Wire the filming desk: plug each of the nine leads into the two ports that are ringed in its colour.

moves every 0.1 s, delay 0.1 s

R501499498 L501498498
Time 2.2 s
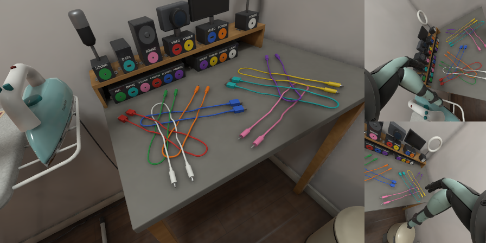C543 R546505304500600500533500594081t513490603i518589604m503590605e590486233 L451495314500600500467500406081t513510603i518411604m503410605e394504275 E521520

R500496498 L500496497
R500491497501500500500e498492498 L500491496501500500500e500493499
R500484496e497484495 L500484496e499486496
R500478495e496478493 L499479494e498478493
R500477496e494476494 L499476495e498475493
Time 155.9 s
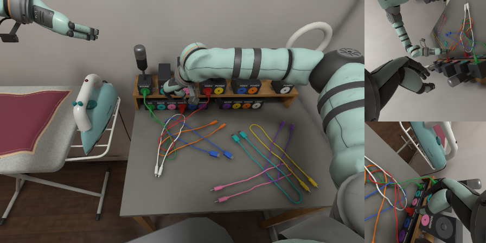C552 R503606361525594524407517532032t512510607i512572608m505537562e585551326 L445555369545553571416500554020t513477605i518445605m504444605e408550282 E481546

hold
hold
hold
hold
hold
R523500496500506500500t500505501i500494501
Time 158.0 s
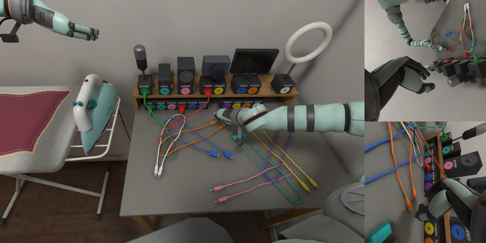C552 R550640361521591536421493561012t514522591i514555591m505536563e616564302 L445555369545554571416500554020t513477605i518445605m504444605e408550282 E481546

R499506499t501502499i501495499m500500498e497507501
Rt500499499i500500501m500500499e498503501
Rt500502500i500499500
Rt500501501i499502501m500500501
Ri500501500
hold
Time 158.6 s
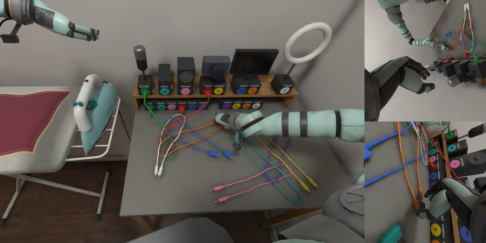C552 R550643362521591537421493562008t514524591i515554592m505536562e615566302 L445556369545554571416500554020t513477605i518445605m504444605e408551283 E481546

hold
R499497499
hold
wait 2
R500503499
R500508499
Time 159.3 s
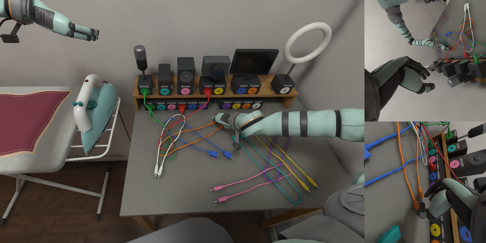C552 R550643362521591537421493562008t514525591i515554591m505536562e615566302 L445556369545554571416500554020t513477605i518445605m504444605e408551283 E481546

R499513499
R499515499
R500512499501500500500
R500507499
R499502499
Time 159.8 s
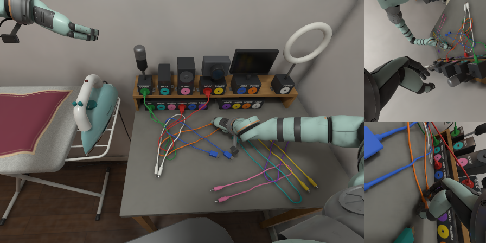C552 R550650362521590537421493561008t514525590i515554591m505536562e613572301 L445556369545554571416500554020t513477605i518445605m504444605e408550283 E481546

R499501499t501499500
hold
hold
Rt502502501i500498500
Rt501504501i500496500
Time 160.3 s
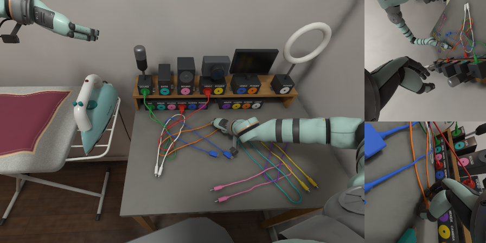C552 R550651362521590537421493561008t513525590i515553591m505536562e613572302 L445556369545553571416500554020t513477605i518445605m504444605e408551283 E481546

Ri500495500
hold
Ri500495501
Rt501502500
Rt501497500i500495500
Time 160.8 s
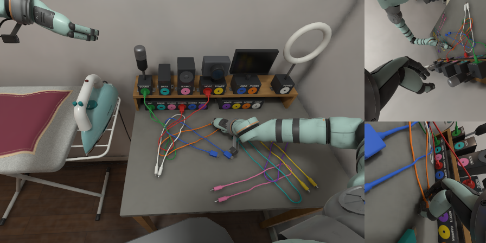C552 R549650362521590537421493561002t514528590i515549592m505536562e613572302 L445556369545553571416500554020t513477605i518445605m504444605e409550283 E481546

Ri501495500
Ri501495500
Rt501500500i500499500
Rt501504500i500498499m500500499
Rt501506498i501496497m500500497
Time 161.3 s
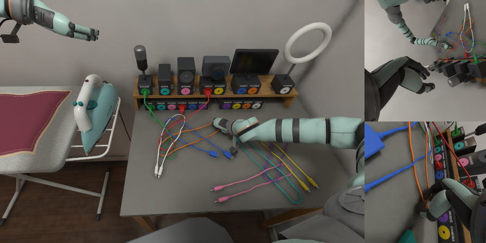C552 R549650362521590537421493562000t514527590i516545591m505536562e613572301 L445556369545553571416500554020t513477605i518445605m504444605e408551283 E481546

Ri501496498
R500497499t501505499m500500497
R500492499m500500497
R500483499
R500476499t500502500i500498500m500500497
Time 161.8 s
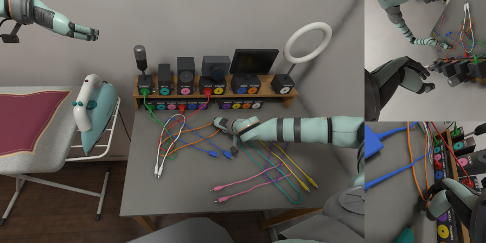C552 R550647362521590537421493562000t515529590i516544591m505536557e614569301 L445556369545554571416500554020t513477605i518445605m504444605e408550282 E481546

R500477499
R500483499
R499490499i500497499m500500501
hold
hold
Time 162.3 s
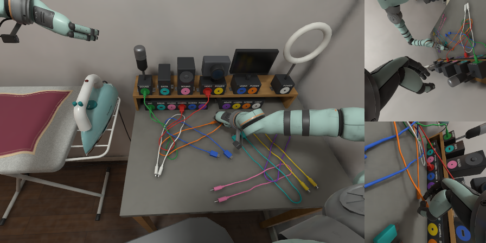C552 R550641362521590537421493562000t514529591i516544592m505536556e616565301 L445556369545554571416500554020t513477605i518445605m504444605e408550283 E481546

hold
R506495500500498500500
R514492501499495500500
R526487503499491500500
R535483504499488500500
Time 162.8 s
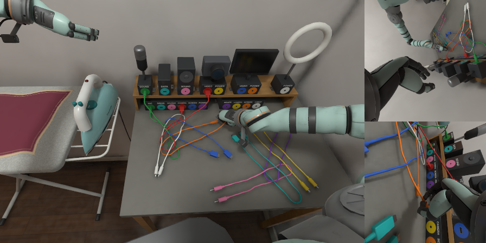C552 R556638363518591538417494555000t514529591i516544592m505536556e619558299 L445556369545554571416500554020t513477605i518445605m504444605e408551282 E481546

R536481504498487500500t501503499
R532482504498488500500t501504498i501497498
R529483505498488500500
R528486506498488500500t500503499
R529489506499488499500e487473511
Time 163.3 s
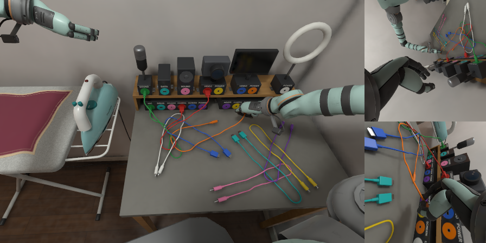C552 R575628367508592539406494532000t515529590i516544592m505536557e618537300 L445556369545554571416500554020t513477605i518445605m504444605e408550283 E481546

R529493505498487499500t500504498i500496498
R531504507496484498500t500504499m500501499
R532514510496480498500t500503499i500497499
R523523511496479498500t501504499
R510528510497482498500i501496498
